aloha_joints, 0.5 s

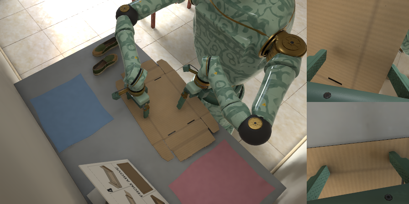R joints 94 14 -92 81 -131 102 -146, 548 -33 15, 0 0 -100, 3 -100 0, 110. L joints 97 29 -103 142 93 -110 56, 359 92 29, 29 -2 -96, -95 8 -29, 110. Torso joints 210. Base. Camera 830 430 926, -33 -41 -85, -80 60 2
[1.690, 0.510, -1.803, 2.473, 1.615, -1.927, 0.974, 1.00, 1.649, 0.239, -1.599, 1.413, -2.279, 1.784, -2.540, 1.00, 0.210, 0.000, 0.000, 0.000]

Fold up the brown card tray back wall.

[1.766, 0.513, -1.762, 2.488, 1.712, -1.923, 0.974, 1.00, 1.639, 0.228, -1.615, 1.397, -2.281, 1.784, -2.548, 1.00, 0.209, 0.000, 0.000, 0.000]
